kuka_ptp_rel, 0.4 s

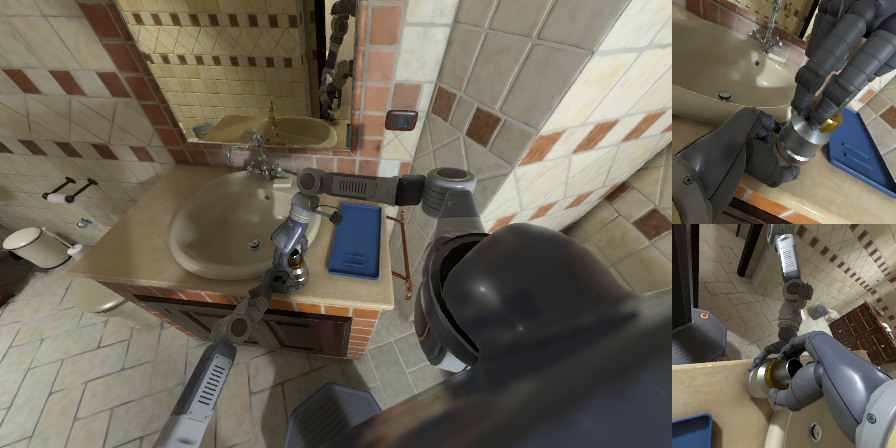R joints 48 77 -96 82 113 -71 -76, 455 -148 121, -1 0 -100, -22 98 0, 43, tips 15 15 124, 24 73 125, 7 74 125, -9 41 57, -21 41 52. L joints 27 18 -72 76 58 -21 26, 458 -138 27, -11 -86 -50, -99 13 0, 33, tips 16 -14 124, 16 -79 125, 6 -45 63, -10 -42 56, -22 -41 51. Torso joints 709. Base. Head -35 48. Camera 99 -46 670, 55 -38 -75, -57 -82 0

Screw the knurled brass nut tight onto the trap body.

R: PTP_REL {A1 7.33, A2 8.51, A3 -11.25, A4 15.54, A5 -10.40, A6 27.87, A7 39.61}
R: GRIP(28.5)
R: SET_ring({ring_x -1.0, ring_y 0.8, ring_z -0.4})
R: SET_little({little_x -0.5, little_y 0.8, little_z -1.2})
L: PTP_REL {A1 -0.08, A2 0.06, A3 0.13, A4 0.09, A5 -0.18, A6 -0.14, A7 0.25}
L: GRIP(17.1)
SET_torso({t1 -1.0})
